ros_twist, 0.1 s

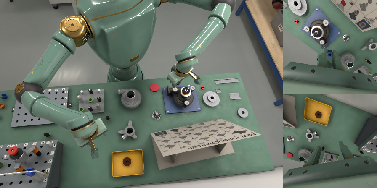R 460 -403 256, 0 0 -100, 0 -100 0, 58. L 446 45 224, 0 -1 -100, 1 -100 1, 17. Base. Camera 683 -345 1014, -33 25 -91, 58 81 1

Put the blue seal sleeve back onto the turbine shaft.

right_twist: {linear: {x: 0.000, y: 0.000, z: 0.000}, angular: {x: 0.00, y: 0.00, z: 0.00}}
right_gripper: {position: 0.058}
left_twist: {linear: {x: 0.098, y: 0.193, z: -0.019}, angular: {x: 0.00, y: 0.00, z: 0.00}}
left_gripper: {position: 0.007}
cmd_vel: {linear: {x: 0.000, y: 0.000}, angular: {z: 0.00}}
